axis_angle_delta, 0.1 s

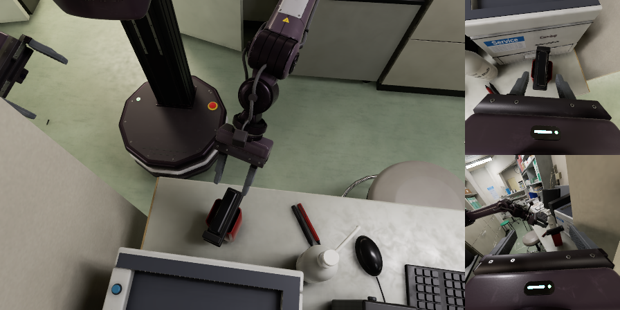R 431 26 406, 32 94 -12, 91 -34 -24, 110. L 523 390 225, 64 -20 -74, -29 -96 0, 55. Camera 748 452 902, -39 -9 -91, -13 99 -4

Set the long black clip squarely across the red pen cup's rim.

right position: 0.0 0.0 0.0; rotation: 0.49 -0.77 -0.41 0.1
left position: -3.7 1.1 2.3; rotation: -0.44 0.82 -0.36 0.2
